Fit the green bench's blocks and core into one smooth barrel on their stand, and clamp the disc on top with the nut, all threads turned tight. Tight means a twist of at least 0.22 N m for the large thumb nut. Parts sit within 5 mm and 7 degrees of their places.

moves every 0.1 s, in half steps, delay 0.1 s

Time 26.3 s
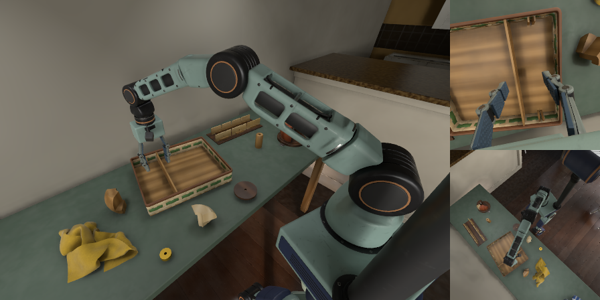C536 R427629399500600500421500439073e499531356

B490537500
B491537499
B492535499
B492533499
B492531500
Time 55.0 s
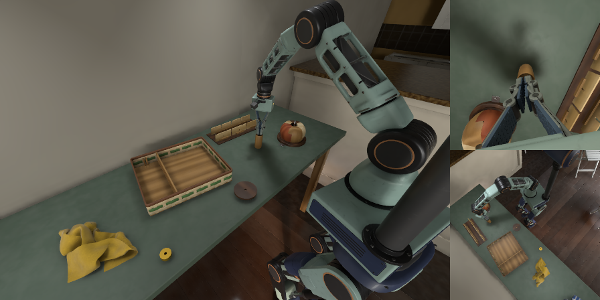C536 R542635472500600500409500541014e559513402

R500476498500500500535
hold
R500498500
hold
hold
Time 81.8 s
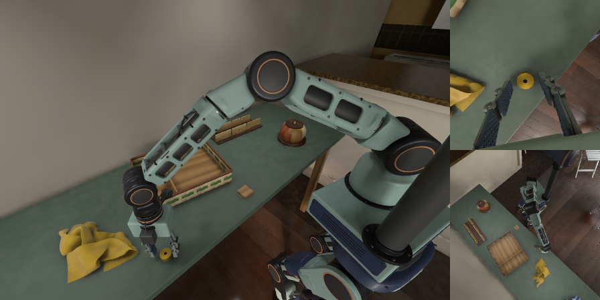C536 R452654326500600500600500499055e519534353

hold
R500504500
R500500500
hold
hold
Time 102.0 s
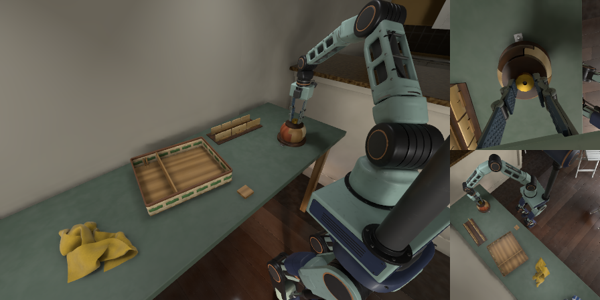C536 R591629491500600500571500430035e606513416

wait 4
R500502500
hold
hold
R500504500500550502500e480496499
R500504500500600502500
R500504500500616500500
R498502500500616498500
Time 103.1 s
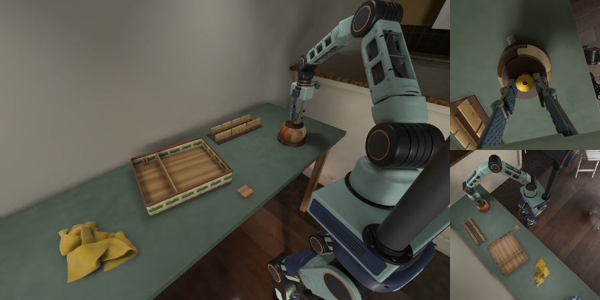C536 R592629491499600500531500405035e601512416

R498502498500620500500
R498502498500620500500
R498502498500620500500
R498502496500618500500
R498502496500618500500
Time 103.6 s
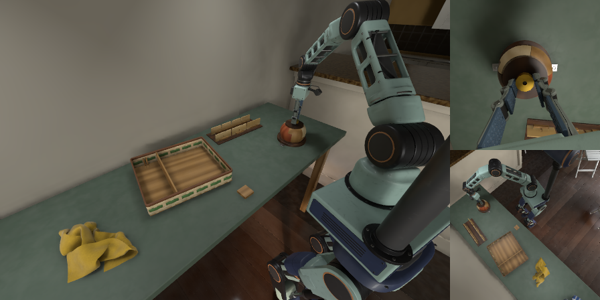C536 R592629491499600501428500431035e592512415

R496502496498618500500
R496502496498618500500
R496502496498618500500
R494502494498618502500
R494502494498614502500
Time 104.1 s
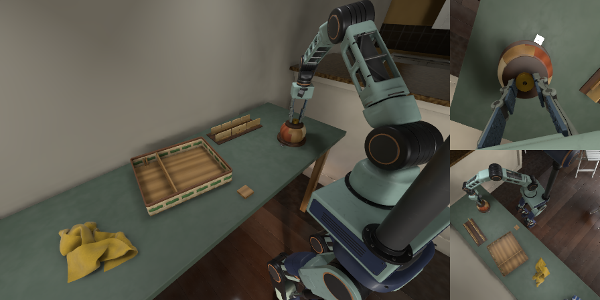C536 R592629491500600501406500534035e583514415

R494502494498586502500
R492502497500558502500e476508498
R492502497500542500500
R492502497500540500500
R492502497498538502500
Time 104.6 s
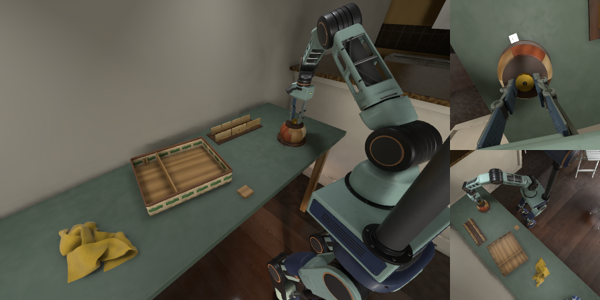C536 R593629491501600501447500585035e577516414

R492502497498544504500
R492502497498572502500
R492504497500602502500
R490504497500614502500
R490504497498618502500
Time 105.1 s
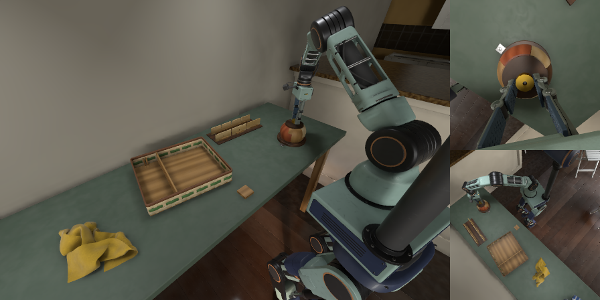C536 R593629491500600501502499600035e573518414

R490504497498620502500
R490504499498616502500
R490504499498612502500
R490504499498598502510e470524500
R490504499498558502509
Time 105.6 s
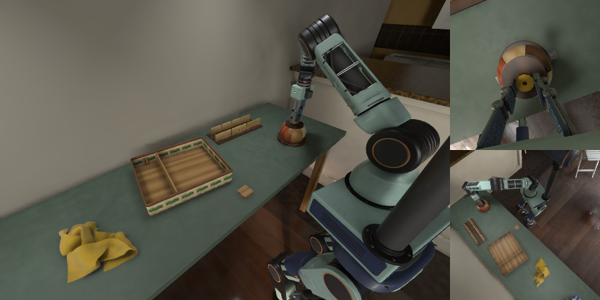C536 R593629491500600501590500544035e565523414

hold
R498502498500504500500
R498500498500492500500
R498500500500450500500
R500498502500406500500
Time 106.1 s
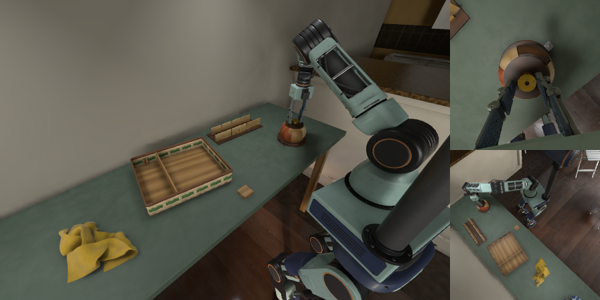C536 R592630490500600500596500526044e564525414

R500498502500384502500
R500498500500380502500
R500500500502382500500
R500500500502382500500
R502500500500384500500
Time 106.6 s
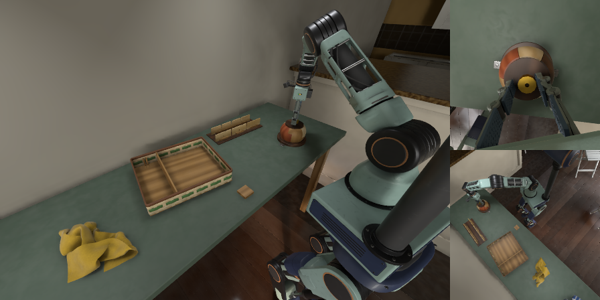C536 R591630490500600501522500598044e572518414

R502500502500384500500
R500498502500382500500
R500498500500380500500e528490500
R502500500500384500500
R500500500500384500500
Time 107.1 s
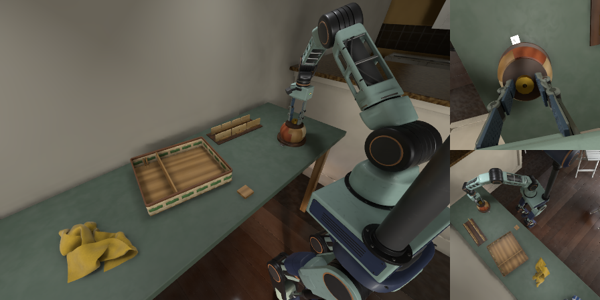C536 R591629491500600500421500561044e581515415

R502500500500384500500
R502500500500384500500
R500500500500384500500
R500500500500382500500
R502500500500382500500
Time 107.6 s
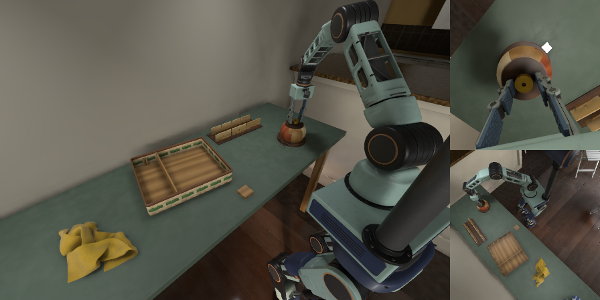C536 R591629491500600500410500456044e591513415

R502500500500382500500
R500500500500384500500
R500500500500382500500
R500500500500382498500
R500500500500388500500
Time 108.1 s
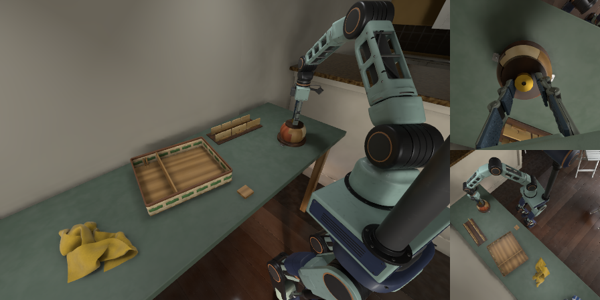C536 R592629491500600500500500400044e600513416

R500500500500412500500
R502500502500444500486
R500502500500472500500
R500502500500492500500
hold
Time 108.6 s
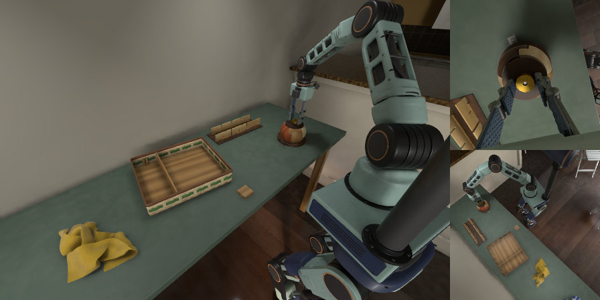C536 R592629491500600500555501417038e605513416

hold
hold
R500500500500550500496
R498500500500600500500
R498500498500616500500
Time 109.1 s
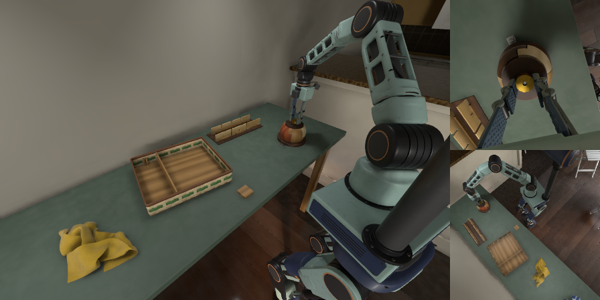C536 R592629491500600500532500405033e602513416

R498500498500616500500e458496499
R498500498500618500500
R498500498500618500500
R498500498500618500500
R496500496500618500500
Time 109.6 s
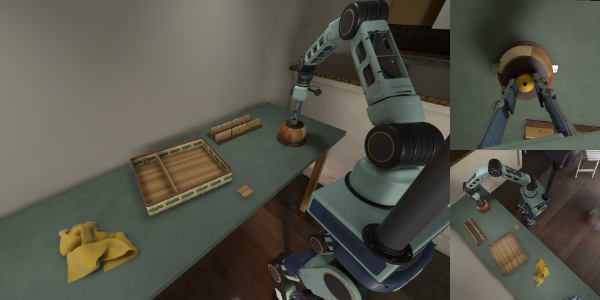C536 R592630491500600500438500422033e594513416

R496500496500618500500
R496500496500618500500
R496500496500616502500
R494500496500618502500
R494500496498618502500
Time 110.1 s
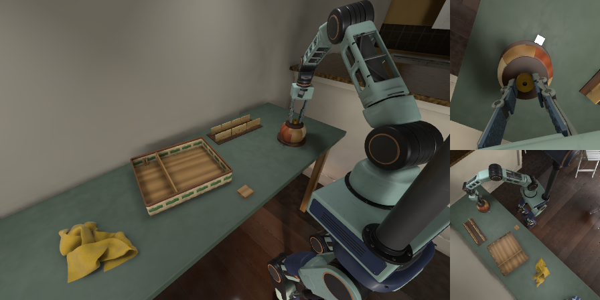C536 R592630491500600501406500533033e583514415

R494500496498618502500
R492500497498618502500e458518499
R492500497498618500500e458518497
R492500497498618500500e464518499
R492500497498616502500e466518498
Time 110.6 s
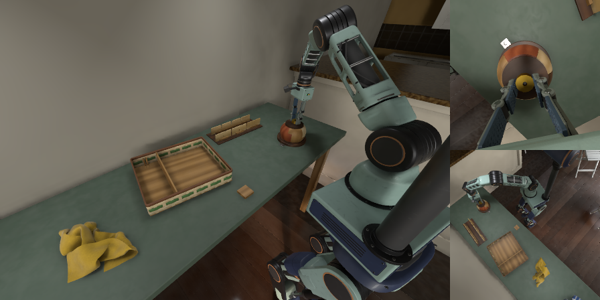C536 R593630491500600501478500597033e575518415

R492500497500618502500
R492500497500618502500
R490500497498618502500
R490500499498614500500
R490500499498590500500
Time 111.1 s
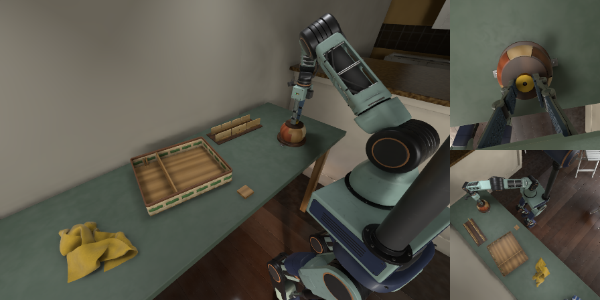C536 R593630491500600501584500554033e565524414

R492500499500564502511
R492500499500532502500
hold
R500502498500502500500
R500502498500492500500
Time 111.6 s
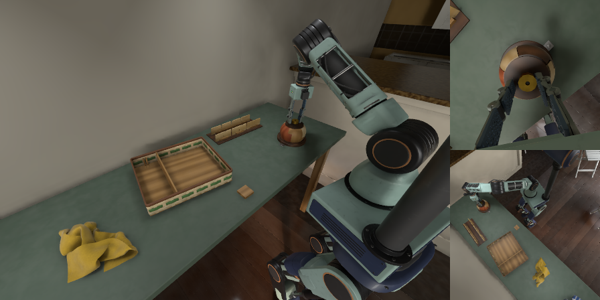C536 R591630491500600501599500517044e563525414

R500500500500450500500
R500500500500406500500
R500500500500384500500
R500498500500382500500e526482500
R500498502500382500500
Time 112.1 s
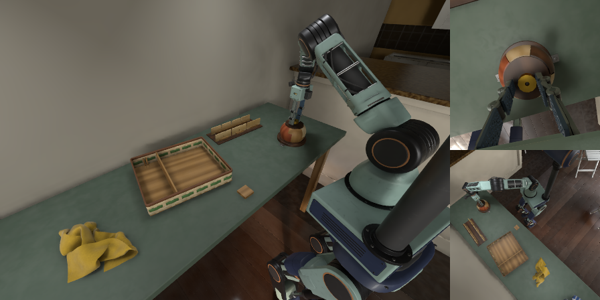C536 R592630490500600500564500577044e568521414

R502500500500382500500
R502500500500382500500
R500500500500382500500
R500500500500382502500
R500500500500384502500
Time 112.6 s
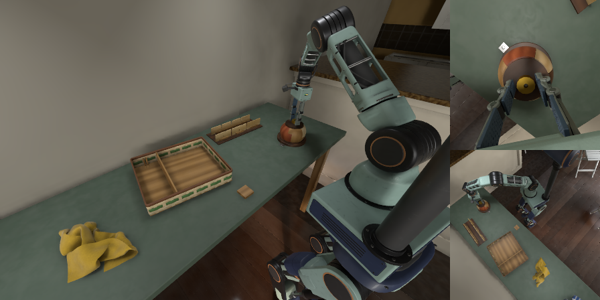C536 R591630491500600500469500595044e575517415

R502500500500382500500
R500498500500382500500
R500500500500384500500
R502500500500384500500
R502500500500384500500
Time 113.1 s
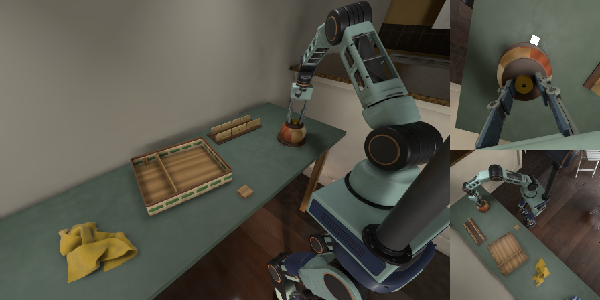C536 R591630491500600500400500502044e587514415

R502500500500384500500e528494500
R500500500500384500500
R500500500500382500500
R502500502500382500500
R502500500500386500500
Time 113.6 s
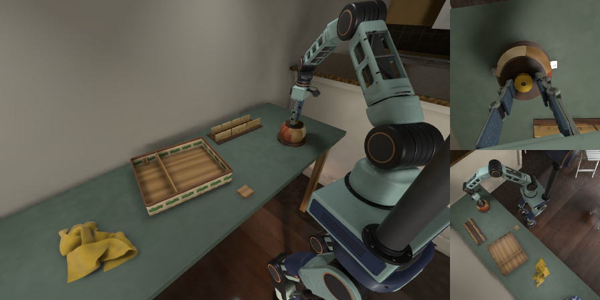C536 R591630491500600500444500417044e594513415

R500500500500406500500
R500500500500432500486
R500500500500462500500
hold
hold
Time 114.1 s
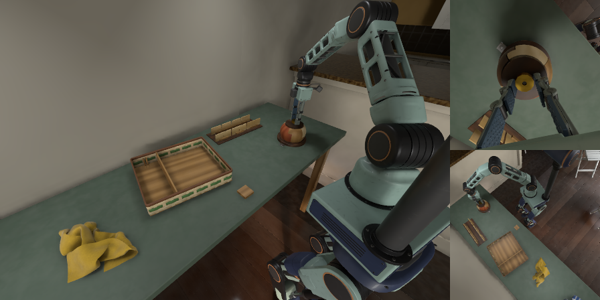C536 R591630491499600500517500402036e601513416

hold
R500500500500500500493
R500500500500500500504
hold
hold
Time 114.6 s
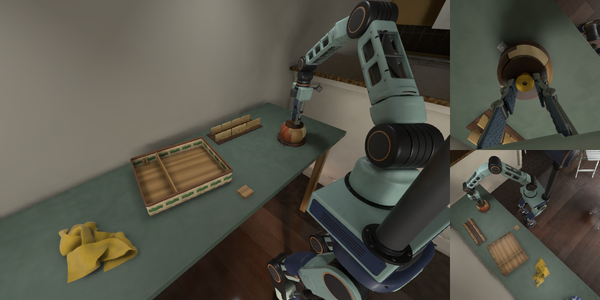C536 R591630491499600500517500402035e601513416

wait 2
R500500498500550500500
R500500498500600500500
R500500498500616500500
R498500498500618500500
R498500496500618500500
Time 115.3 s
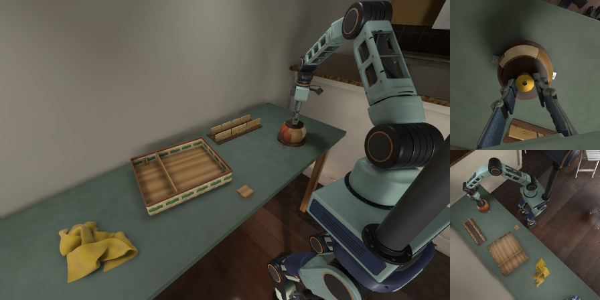C536 R592630491499600500449500414035e594513416

R498500496500618500500
R498500496498618500500e458506499
R496500496498618500500
R496500494498618500500
R494500494498620500500
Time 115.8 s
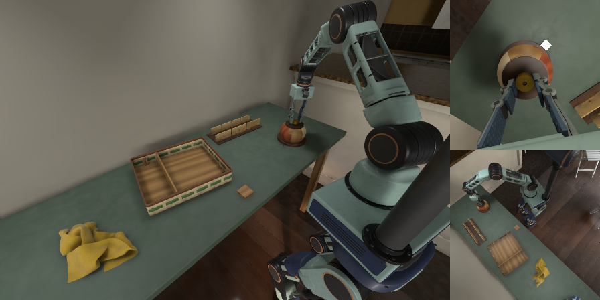C536 R592630491500600501400500508035e584514415

R494500494498618502500
R494500494500618502500
R492500495500614502500
R492500495498606502500
R492500497498584502500
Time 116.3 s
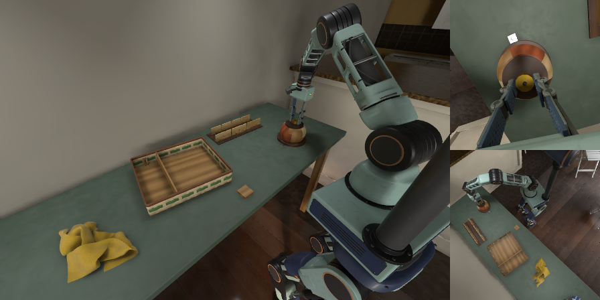C536 R593630491500600501452499588035e577516415

R490500497498558502500
R490500497498540502500
R490500497498526502500
R490500497498520502500
R490500497498516502500
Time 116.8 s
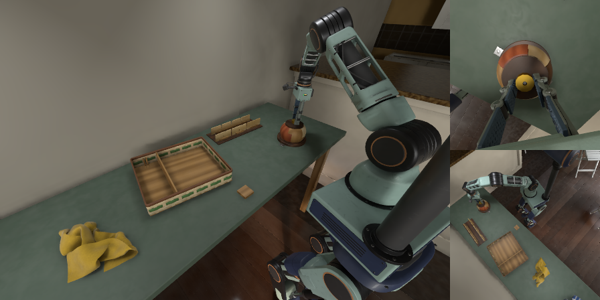C536 R593630491500600501505499600035e573519415

R490500497500514502500
R490500497500516502500
R490500497498516502500
R490500499498514502500e488508499
R490500499498514502500
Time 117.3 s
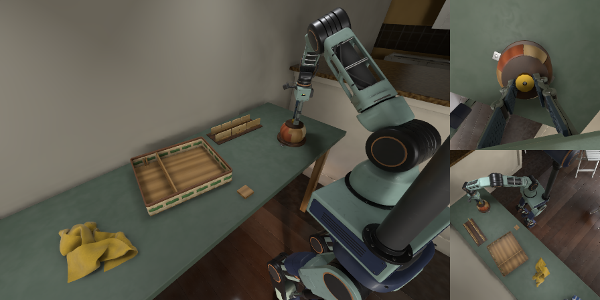C536 R593630491500600501520499598035e571520415

R490500499500516502500
R490500499500516502500
R490500499498514502500
R490500499498514502500
R490500499500516502500
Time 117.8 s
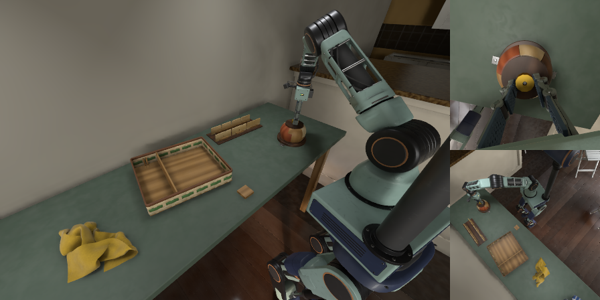C536 R593630491500600500534499594035e570521415

R490500499500516502500
R490500499500514502500
R490500499500514502500
R490500499500516502500
R490500499500516502500
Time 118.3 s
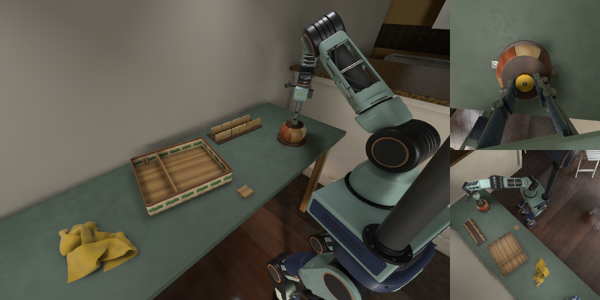C536 R593630491500600500548499588035e569521415

R490500499500514502500
R490500499500514502500
R490500499500514502500
R490500499500516502500
R490500499500516502500
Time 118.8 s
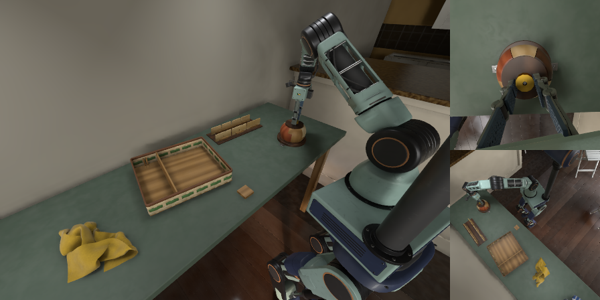C536 R593630491500600500561499579035e568522414

R490500499500514502500
R490500499500514502500
R490500499500516502500
R490500499500516502500
R490500499500514502500
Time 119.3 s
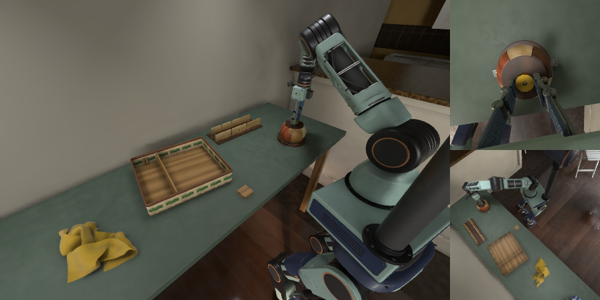C536 R593630491500600501572499569035e566523414

R490500499500514502500
hold
hold
R492500501500518502500
R494500500500536502500
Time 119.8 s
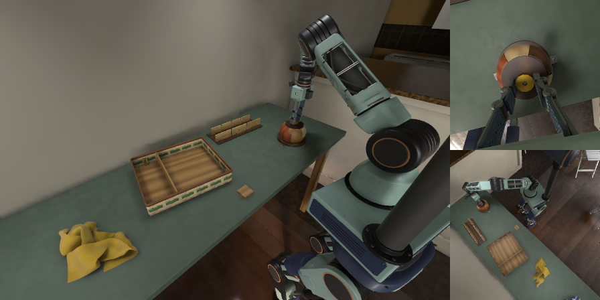C536 R593630491500600501579499562035e566523414

R496500500498540502500
R496500500498540502500
R496500500500542502500
R496500500500542502500
R496500500500542502500
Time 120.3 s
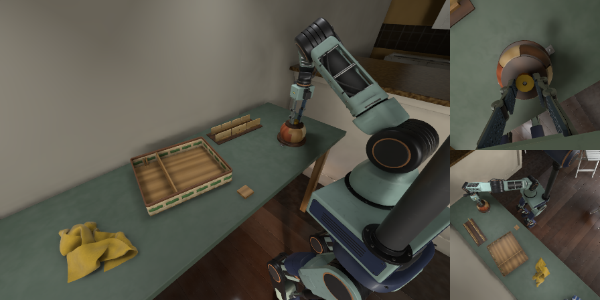C536 R593630491500600500596500527035e564525415

R500500500500494500500
hold
hold
hold
hold
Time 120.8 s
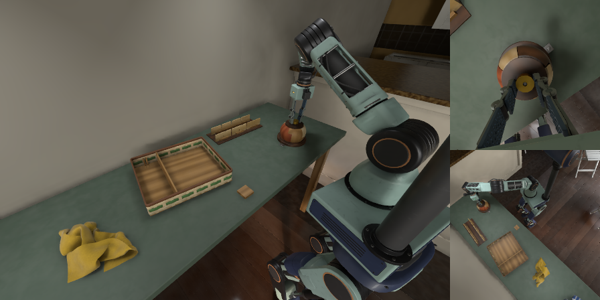C536 R593630491500600501597500526035e564525415

R500500498500498500510
R500500498500498500509
hold
hold
R502500500500492500500
R502500500500456498500
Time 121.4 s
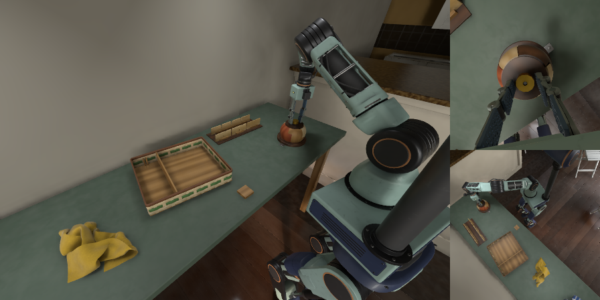C536 R593630491500600501596500527044e564525415

R500500500500426498460
R498500500500444500460
R500500500500478500461
hold
R500500500
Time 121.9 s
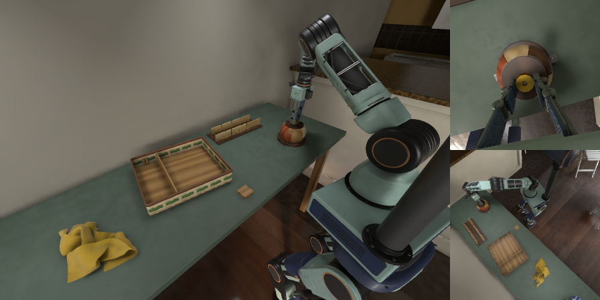C536 R593630491500600501579499562034e566523414

hold
hold
hold
R500500500500508502500
R500500500500512502500
R500500500500514500500
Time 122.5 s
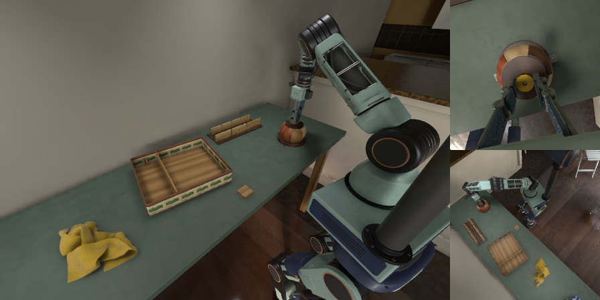C536 R593630491500600501580499560033e566523415

R500500500500514500500
hold
hold
R500500500500504502527
hold
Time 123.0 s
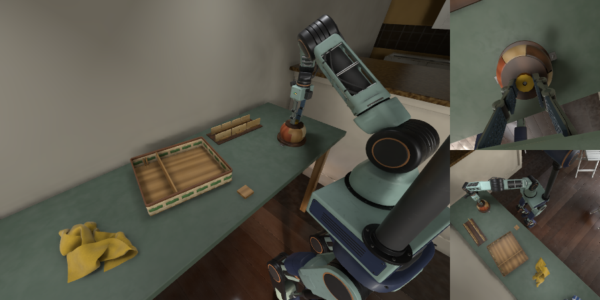C536 R593630491500600501584499554033e566523415

R500500500500502500500
hold
hold
hold
R500496500
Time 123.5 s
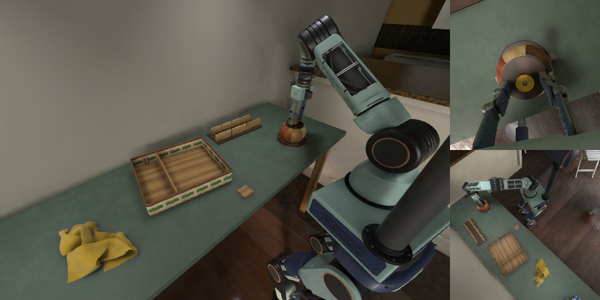C536 R593630491500600501585500553060e566523415

R500478500
R500456500
R500432498
R500418498
R502416500
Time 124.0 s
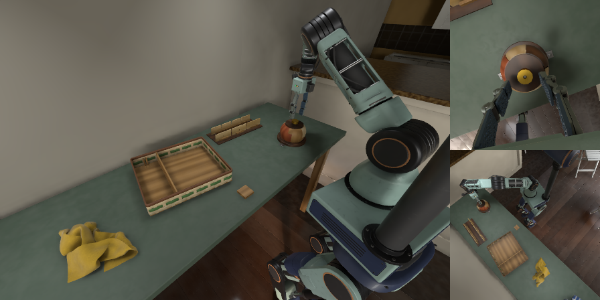C536 R592618491500600501585499553060e567519412

R502424500
R500444500
R498462500
R500484500
R500496500
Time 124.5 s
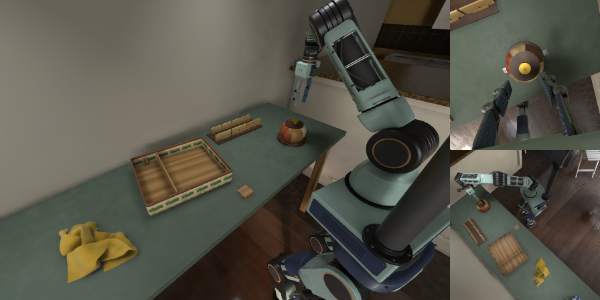C536 R593602491500600501585500553060e569513408

R500500500
hold
hold
hold
hold
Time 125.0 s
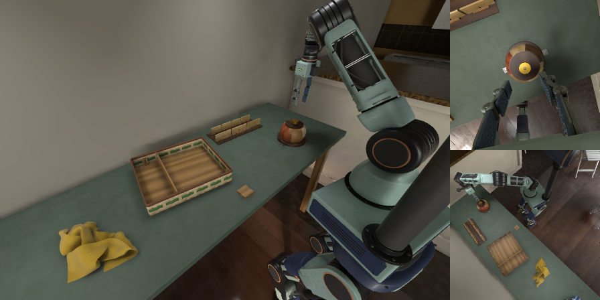C536 R593602491500600501585500553060e569513408

hold
hold
hold
hold
hold
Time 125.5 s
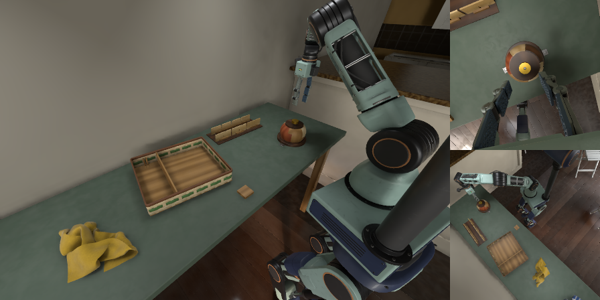C536 R593602491500600501585500553060e569513408

done
